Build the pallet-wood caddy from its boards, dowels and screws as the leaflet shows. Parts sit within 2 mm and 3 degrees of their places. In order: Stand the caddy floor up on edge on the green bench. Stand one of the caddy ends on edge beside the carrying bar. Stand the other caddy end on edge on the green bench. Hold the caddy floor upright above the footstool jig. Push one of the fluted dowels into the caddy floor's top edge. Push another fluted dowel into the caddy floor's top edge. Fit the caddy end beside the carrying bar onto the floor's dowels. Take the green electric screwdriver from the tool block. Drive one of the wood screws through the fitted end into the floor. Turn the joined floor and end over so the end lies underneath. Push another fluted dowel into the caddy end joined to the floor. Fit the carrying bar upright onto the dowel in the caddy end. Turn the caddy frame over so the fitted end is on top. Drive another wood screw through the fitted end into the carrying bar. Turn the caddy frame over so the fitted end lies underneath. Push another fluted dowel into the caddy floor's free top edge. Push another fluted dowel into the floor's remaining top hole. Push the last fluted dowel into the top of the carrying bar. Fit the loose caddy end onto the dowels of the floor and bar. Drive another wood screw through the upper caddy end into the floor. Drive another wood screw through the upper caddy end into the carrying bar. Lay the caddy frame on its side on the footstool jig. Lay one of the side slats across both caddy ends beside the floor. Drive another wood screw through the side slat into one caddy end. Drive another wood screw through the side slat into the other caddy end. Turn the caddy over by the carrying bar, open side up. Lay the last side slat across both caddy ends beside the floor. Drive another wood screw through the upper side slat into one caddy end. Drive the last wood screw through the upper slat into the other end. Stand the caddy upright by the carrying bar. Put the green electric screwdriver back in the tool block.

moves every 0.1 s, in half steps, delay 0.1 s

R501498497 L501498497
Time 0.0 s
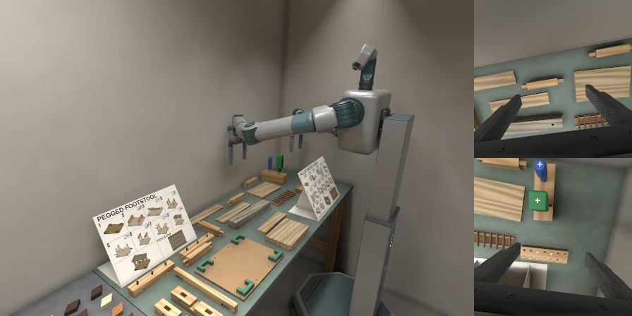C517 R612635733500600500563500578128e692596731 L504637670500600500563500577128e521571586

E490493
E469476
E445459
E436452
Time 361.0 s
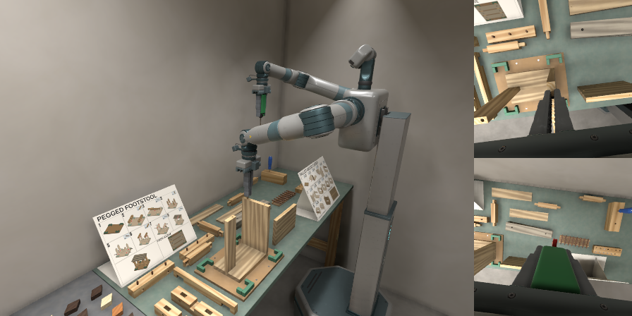C517 R536559648499600500562501578042e603508699 L513631532499600500560501580006e565534470

hold
hold
hold
hold
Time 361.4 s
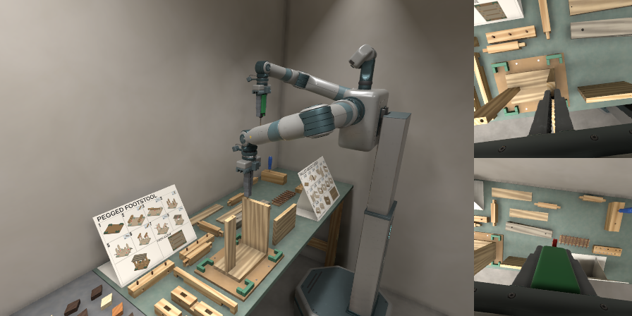C517 R536559648499600500562501578042e603508698 L513631532499600500560501580006e565535470

L504514499
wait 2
L504510499
L504504499
L504494499
L504482499
L504472499
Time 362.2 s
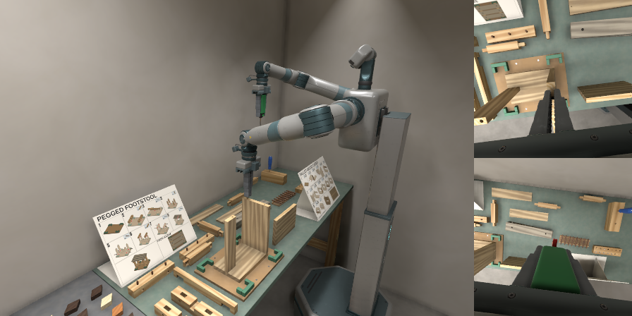C517 R535559648499600500562501578042e603509698 L512631532500600500560500580006e565535470

L507464499
L507468499
L504478502
L503488500
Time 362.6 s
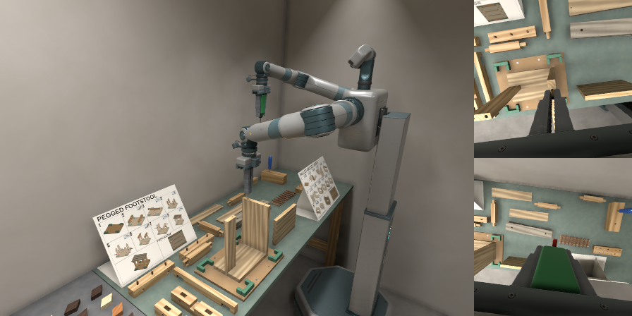C517 R536559648499600500562501578042e603508699 L513626531499600500560501580006e566533469

hold
hold
hold
hold
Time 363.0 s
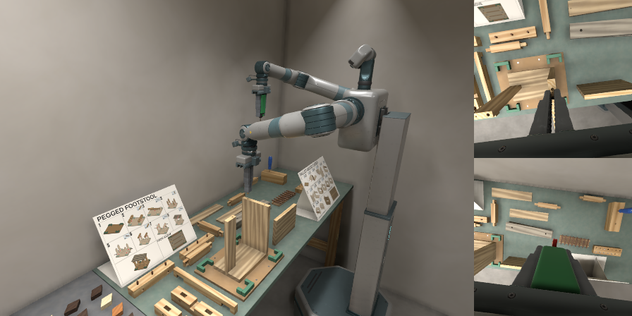C517 R535559648499600500562500578042e603508699 L513626531500600500560500580006e566533470

hold
hold
L503502500
L503506500
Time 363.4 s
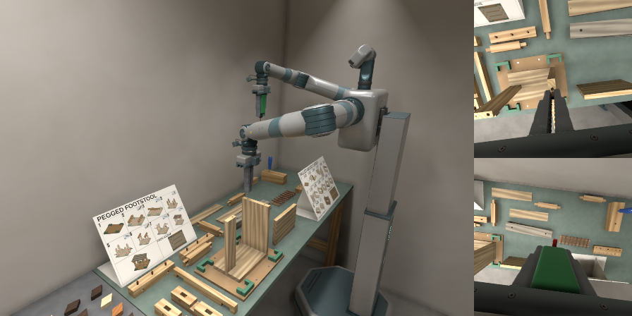C517 R536559648499600500562501578042e603508699 L513626531500600500560500580006e566533469

L503512500
L503516500
L503518500
L503520500
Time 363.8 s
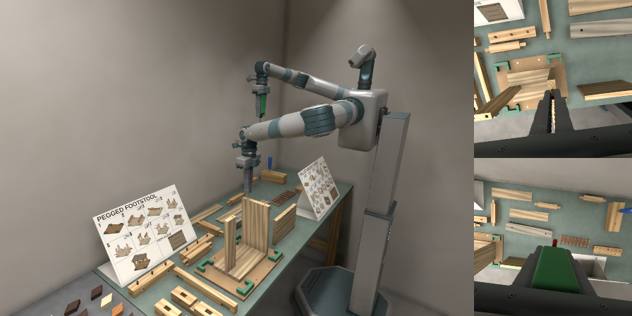C517 R535559648499600500562501578042e603508699 L513628531500600500560500580006e566534470

L503518500
L504516499
L504514499
L503514500
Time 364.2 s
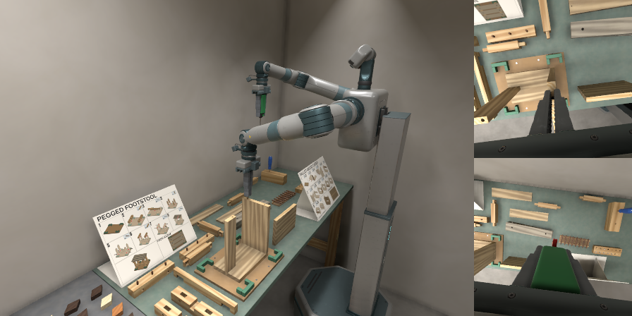C517 R535559648499600500562501578042e603508699 L513631531500600500560500580006e565534470

L503512500
L504510502
L504510502
hold
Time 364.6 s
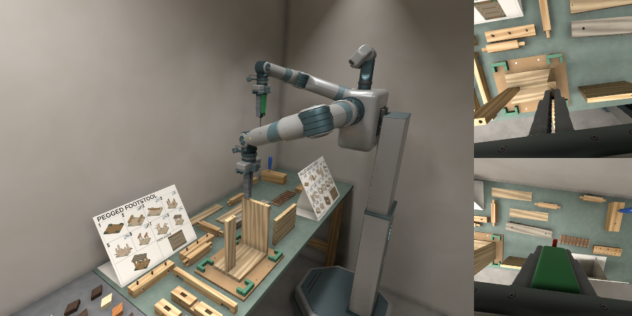C517 R536559648499600500562501578042e603508699 L513633531499600500560501580006e564534471

hold
hold
hold
L504502502500500500510
L504500502
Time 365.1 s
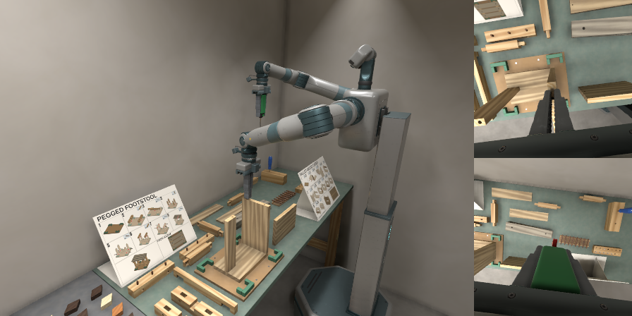C517 R536559648499600500562501578042e603509699 L513633531499600500560501580006e564535471

L504496502
L503488500
L504476499
L504468499
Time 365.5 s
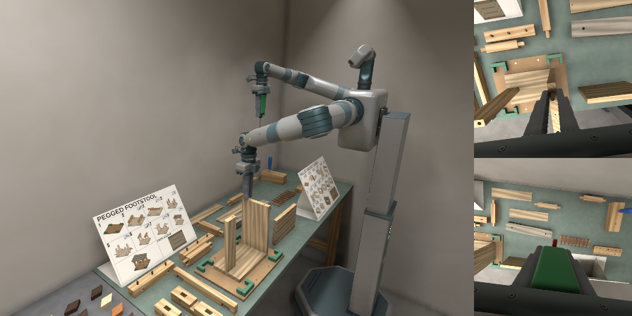C517 R535559648499600500562500578042e603508699 L512634532500600500560500580016e564535471

L504464499
L503468500
L503478500
hold
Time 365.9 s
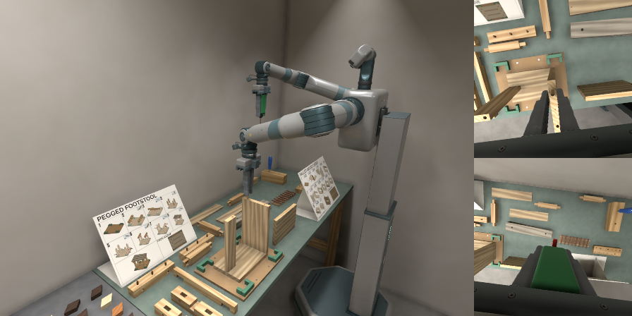C517 R536559648499600500562501578042e603508699 L513628531500600500560501580016e566533470

hold
L503496500500500500484
hold
hold
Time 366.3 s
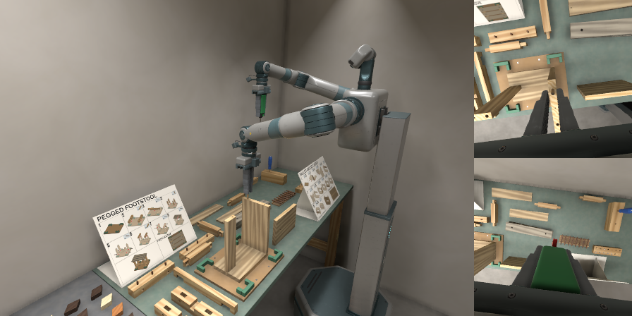C517 R535559648499600500562501578042e603508699 L513627531500600500560500580016e566533470

hold
hold
L504500502
L504504502
L504512502
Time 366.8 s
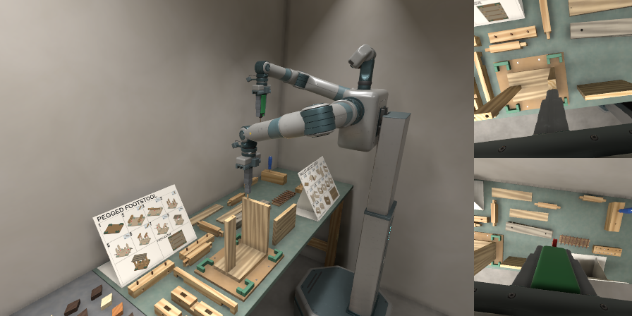C517 R535559648499600500562501578042e603508699 L513627531500600500560500580000e566533470

L503518500
L503522500
L504524499
L504532499
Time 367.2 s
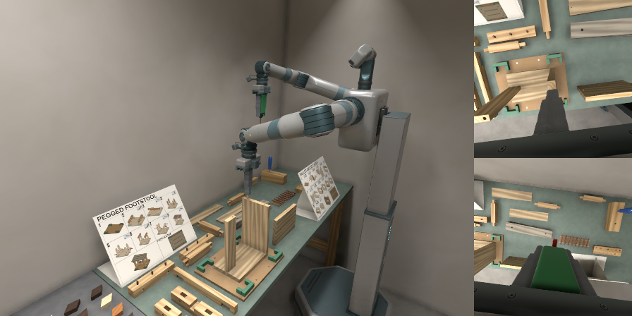C517 R536559648499600500562501578042e603508699 L513630532499600500560501580000e565534470

L503536498
L503540498
L503542498
L503542498
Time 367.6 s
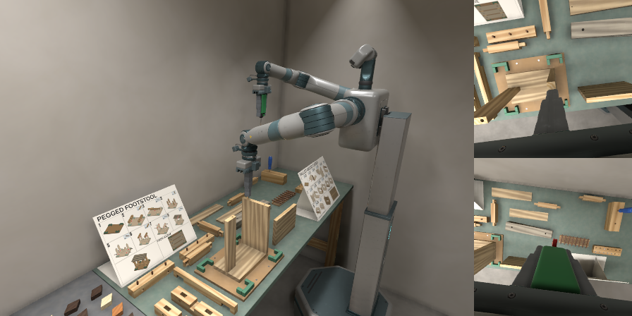C517 R536559648499600500562501578042e603509698 L513632532499600500560501580000e564534471

L503540498
L503538498
hold
hold
L503530500
